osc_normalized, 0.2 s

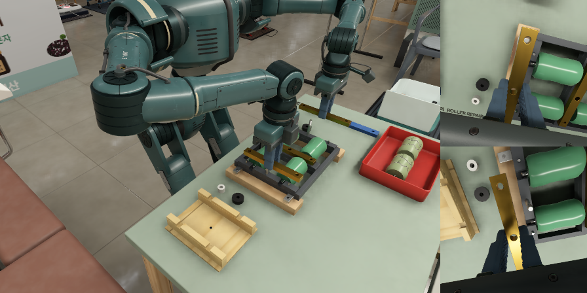R 411 -151 128, 0 -1 -100, -1 100 -1, 18. L 407 130 127, 0 0 -100, 1 -100 0, 18. Base. Camera 672 -632 600, -52 59 -62, 75 66 -1

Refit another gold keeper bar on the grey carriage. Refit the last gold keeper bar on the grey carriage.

[-0.103, 0.109, -0.007, 0.000, 0.000, 0.000, 0.76, -0.097, -0.108, -0.001, 0.000, 0.000, 0.000, 0.77, 0.000, 0.000, 0.000]
